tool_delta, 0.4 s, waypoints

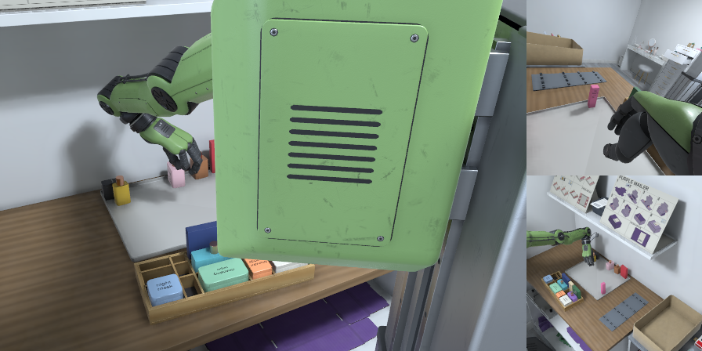R -172 530 1008, 15 96 25, 92 -4 -39, 23, tips 15 28 125, 23 66 126, 7 66 125, -10 40 66. Base. Camera 662, 1 48 88, 100 -2 0

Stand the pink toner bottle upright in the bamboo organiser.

R549468506519492457505t500497500i500503500m500503501r500500500 B500500499
